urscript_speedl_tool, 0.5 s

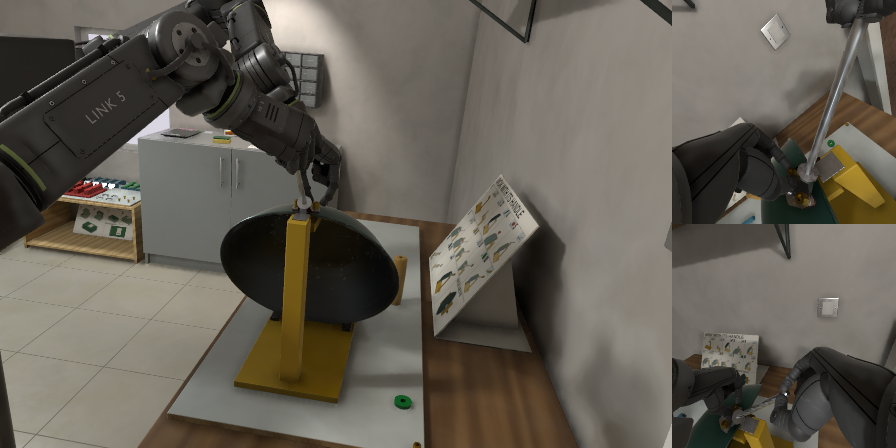R -42 135 630, 11 70 71, 99 1 -17, 0, tips 14 30 90, 15 46 92, 5 37 56, -8 35 50, -18 34 45. L -13 221 742, 0 100 0, -100 0 8, 2, tips 11 -30 104, 14 -51 104, 5 -38 53, -8 -35 47, -18 -35 42. Base. Camera 538, 3 33 94, 100 -8 0

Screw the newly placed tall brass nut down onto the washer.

speedl(in_tool([0.001, 0.000, 0.001, 0.00, 0.00, 0.00]), a=5) # right
rq_move(254) # right
set_thumb([0.000, 0.000, 0.000]) # right
set_index([0.000, 0.000, 0.000]) # right
set_middle([0.000, 0.000, 0.000]) # right
set_ring([0.000, 0.000, 0.000]) # right
set_little([0.000, 0.000, 0.000]) # right
speedl(in_tool([0.000, 0.000, 0.004, 0.00, 0.00, 0.02]), a=5) # left
rq_move(250) # left
set_thumb([0.003, 0.004, 0.001]) # left
set_index([-0.001, 0.006, 0.001]) # left
set_middle([0.000, 0.002, 0.020]) # left
set_ring([0.001, 0.003, 0.018]) # left
set_little([0.001, 0.004, 0.016]) # left
set_base([0.000, 0.000, 0.000])
